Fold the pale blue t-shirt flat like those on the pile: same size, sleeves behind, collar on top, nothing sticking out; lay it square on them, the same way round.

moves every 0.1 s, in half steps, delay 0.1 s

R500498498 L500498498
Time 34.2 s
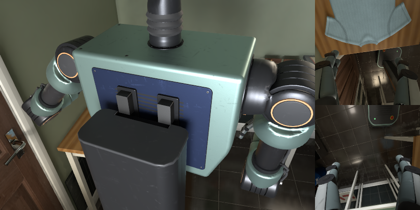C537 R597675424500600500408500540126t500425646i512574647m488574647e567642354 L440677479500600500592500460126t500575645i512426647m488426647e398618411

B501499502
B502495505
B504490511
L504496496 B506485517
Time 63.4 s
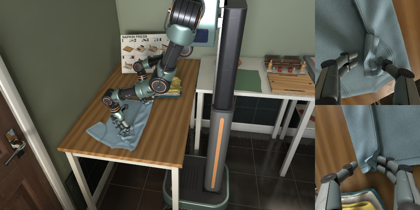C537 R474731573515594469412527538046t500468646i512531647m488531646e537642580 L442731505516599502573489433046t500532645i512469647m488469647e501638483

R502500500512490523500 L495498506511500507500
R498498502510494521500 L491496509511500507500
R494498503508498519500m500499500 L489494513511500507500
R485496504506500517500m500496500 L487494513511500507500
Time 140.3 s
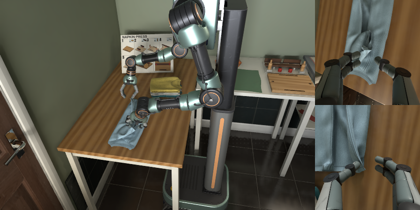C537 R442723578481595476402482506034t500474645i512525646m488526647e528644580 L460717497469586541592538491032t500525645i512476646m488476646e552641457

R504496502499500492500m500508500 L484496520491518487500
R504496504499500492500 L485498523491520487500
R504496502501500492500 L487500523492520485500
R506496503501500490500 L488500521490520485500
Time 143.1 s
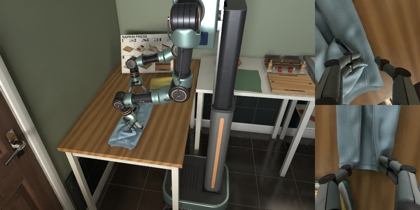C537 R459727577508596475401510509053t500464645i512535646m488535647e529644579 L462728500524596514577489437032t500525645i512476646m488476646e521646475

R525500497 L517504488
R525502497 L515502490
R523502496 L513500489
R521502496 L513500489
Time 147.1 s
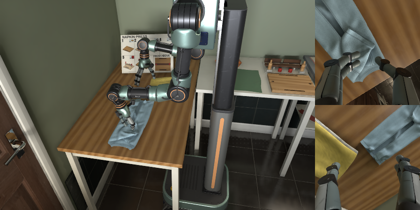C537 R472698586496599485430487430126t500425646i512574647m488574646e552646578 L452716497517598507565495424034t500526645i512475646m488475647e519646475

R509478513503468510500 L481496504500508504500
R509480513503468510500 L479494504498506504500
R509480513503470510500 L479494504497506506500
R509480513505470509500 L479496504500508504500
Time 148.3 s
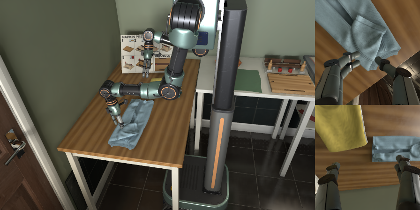C537 R476686595488599489490488401126t500425646i512574647m488574646e560646588 L438715499509600503553498415034t500526645i512475646m488475647e510644478

R509484511507472507500 L482496502498506504500
R509484513505472507500 L481496504500506504500
R509484513506472505500 L482496502500506504500
R509482513506474505500 L482496502500506504500
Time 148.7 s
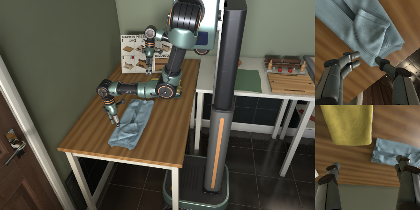C537 R477683597487599491510492401126t500425646i512574647m488574646e562645592 L434714499507600502549498413034t500526645i512475646m488475647e506643479

R509484511506474505500 L482496502500506504500
R509486511506474505500 L482494502500506504500
R509486509506474505500 L484496500500506504500
R511486511504476504500 L486496500500506504500
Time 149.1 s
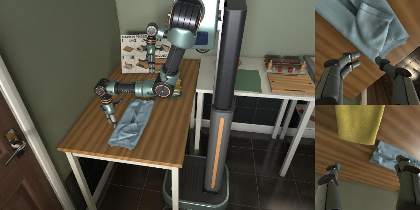C537 R479680600485599492529497404126t500425646i512574647m488574646e564644597 L430713500504600501546499411034t500526645i512475646m488475647e503642480

R509486509504478504500 L486496502
R509488511506478505500 L486496502500504502500
R509488509506478505500 L486496502500506502500
R509488509504478504500 L486496500498506504500
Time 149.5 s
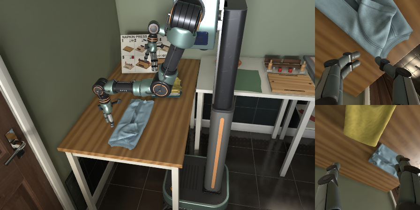C537 R480678602483598493545501411126t500425646i512574647m488574646e567642603 L426713501503600501543500410034t500526645i512475646m488475647e501642481

R509488509504478504500 L486496500
R507490509504480502500 L490496501500504502500
R507490507504482502500 L490496501500504502500
R506492505502488502500
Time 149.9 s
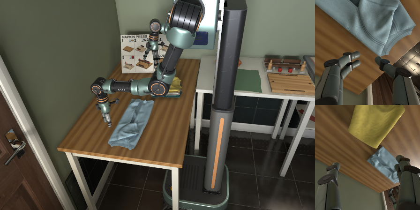C537 R482676604482598493558505418126t500425646i512574647m488574646e569639609 L423713501501600500540499408034t500526645i512475646m488475647e499641481

R504496500
hold
hold
B500500499
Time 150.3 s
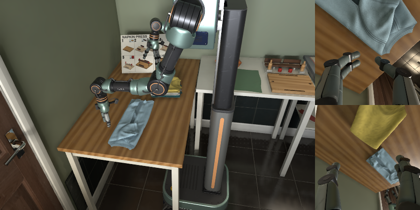C537 R482675605481598492562506422126t500425646i512574647m488574646e570638612 L422713501500600500539500408034t500526645i512475646m488475647e498640481

B498499493
B494499482
B490498468
B486497455
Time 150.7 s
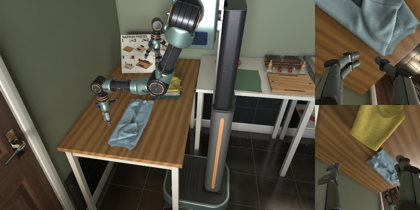C537 R486675607481598493559506420126t500425646i512574647m488574646e573638611 L423713505501600500536500407034t500526645i512475646m488475647e498640483

B482496443
B479495434
B477495427
B475495421
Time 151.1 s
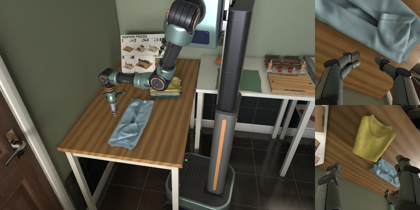C537 R509675617480598496545506411126t500425646i512574647m488574646e593638607 L430713527500600500519500402034t500526645i512475646m488475647e500641491

L500498498 B475496421
R500498496502500500500 B476496422
B476496423
B478496431
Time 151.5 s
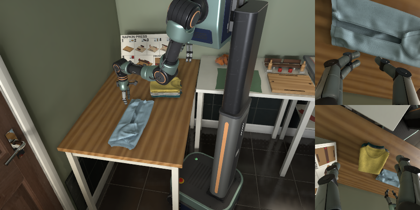C537 R542675624480598501524506403126t500425646i512574647m488574646e622638595 L445712555500600499497499400034t500526645i512475646m488475647e505640504

B481496438
B484496449
B488497460
B492498472
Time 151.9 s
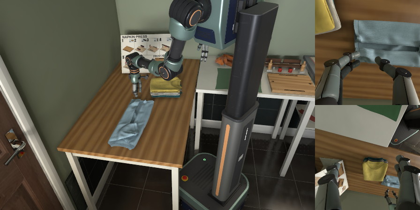C537 R568675624480598505507506400126t500425646i512574647m488574646e642638581 L460712572500600499480499402034t500526645i512475646m488475647e510640513

L498500498502500500500 B496499486
hold
hold
hold
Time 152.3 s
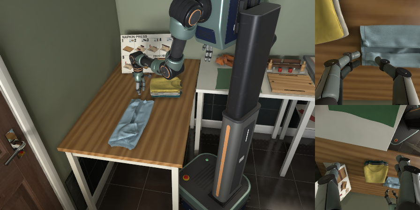C537 R573675624481598506504506400126t500425646i512574647m488574646e647639577 L463713576500600500477500403034t500526645i512475646m488475647e513640515

hold
hold
L501508494
L499520492
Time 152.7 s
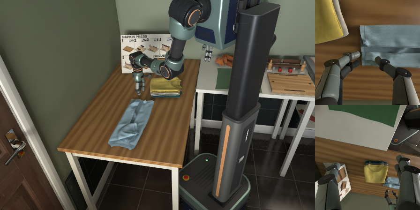C537 R573675624481598506504506400126t500425646i512574647m488574646e647638577 L463713575500600500477500403034t500526645i512475646m488475647e513641515

L497530492502498500500
L497532492
L497536490
L499536492502498498500
